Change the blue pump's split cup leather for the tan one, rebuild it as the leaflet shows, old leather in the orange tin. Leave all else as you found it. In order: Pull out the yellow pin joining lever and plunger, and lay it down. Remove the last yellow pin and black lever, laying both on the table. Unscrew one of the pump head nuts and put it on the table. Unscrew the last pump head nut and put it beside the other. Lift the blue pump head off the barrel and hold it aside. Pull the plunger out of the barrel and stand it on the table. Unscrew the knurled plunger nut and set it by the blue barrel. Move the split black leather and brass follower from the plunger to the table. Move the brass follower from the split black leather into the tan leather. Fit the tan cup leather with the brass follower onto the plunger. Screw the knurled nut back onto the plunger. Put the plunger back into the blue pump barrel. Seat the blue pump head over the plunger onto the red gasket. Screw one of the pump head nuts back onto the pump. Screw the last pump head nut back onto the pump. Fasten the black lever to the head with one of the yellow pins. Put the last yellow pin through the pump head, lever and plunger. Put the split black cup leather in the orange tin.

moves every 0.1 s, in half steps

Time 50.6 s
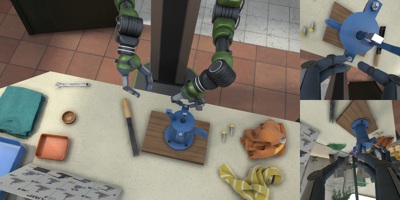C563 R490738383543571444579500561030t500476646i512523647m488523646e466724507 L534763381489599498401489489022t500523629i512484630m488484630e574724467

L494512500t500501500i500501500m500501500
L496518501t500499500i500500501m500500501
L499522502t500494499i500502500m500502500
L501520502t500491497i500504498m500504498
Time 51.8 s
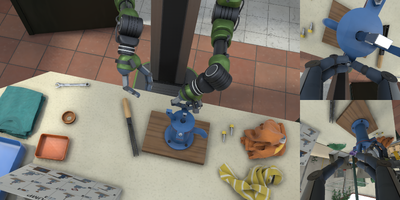C563 R490738383543571444579500562030t500476646i512523647m488523646e466724507 L533767380491600499401491491005t500511629i512489631m488490631e574724466

Lt500495500i500499500m500505500
Lt500499499i500501499m500501499
L499498502t500497497i500503497m500503497
L499496502t500495496i500506497m500505496
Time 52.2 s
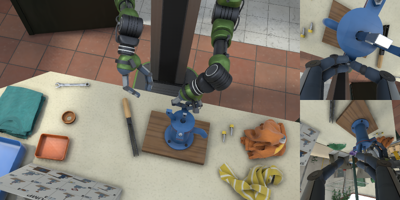C563 R490738383543571444579500562030t500476646i512523647m488523646e466724507 L533767380491600499401491491002t500509629i512489631m488491631e574724466

L499492502
L499488502t500496498i500507497m500506497
L499478502i500506497m500505497
L499468502t500496498i500506497m500505497
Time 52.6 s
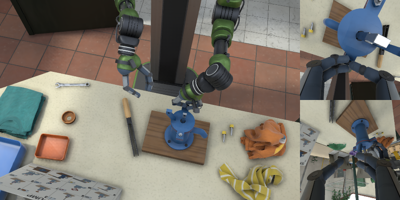C563 R490738383543571444579500562030t500476646i512523647m488523646e466725507 L533766380491600499401491491000t500506627i512491631m488492630e574724466

L499460502t500495497i500507496m500505497
L499464502t500496498m500504498
L499476502i500504498m500504498
Lt500497499m500504499
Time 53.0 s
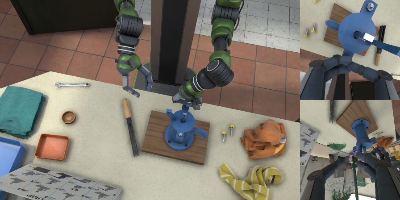C563 R490738383543571444579500561030t500476646i512523647m488523646e466724507 L533760380491600499401491491000t500503626i512495628m488496628e574724465

Lt500497499
Li500504499m500504499
Lt500496498
Lt500499500i500502500m500502499
Lt500501502i500499501m500500501
hold
Li500501500
hold
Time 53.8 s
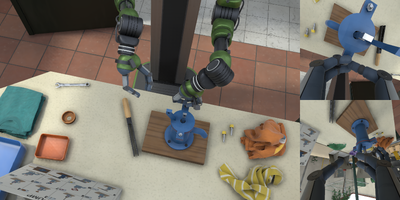C563 R490738383543571444579500562030t500476646i512523647m488523646e466724507 L533760380491600499401491491000t500505628i512495630m488495631e574724465

L503500503499498502500t500506505i500495504m500495504
L507500504498496507500t500519511i500478512m500481511
L512502505498494509500t500538516i500470514m500467515
L514502504497492511500t500533511i500466511m500468510
